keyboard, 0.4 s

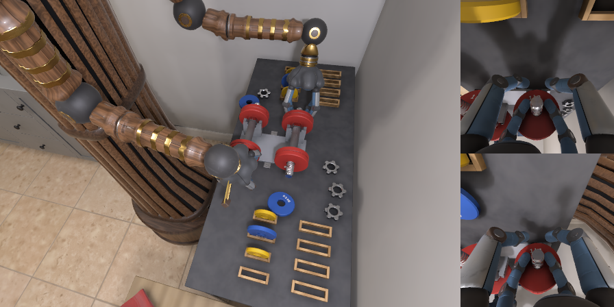R -33 757 431, 12 89 44, -52 -32 79, 51, tips 0 -36 179, 36 0 179, 0 35 179, -35 0 178. L 191 758 652, -11 89 -45, 84 32 43, 51, tips 0 36 179, 36 0 179, 0 -35 179, -35 0 179. Base. Camera 1621, -8 84 54, 100 9 0

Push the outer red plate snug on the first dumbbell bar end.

R> a9 r9 s46 k1 z57 thumb 0 -22 0 index 22 0 0 middle 1 25 -1 ring -23 -1 0 L> d10 r7 w39 i1 e1 z64 thumb 0 23 0 index 22 0 0 middle 2 -27 -3 ring -23 1 -2
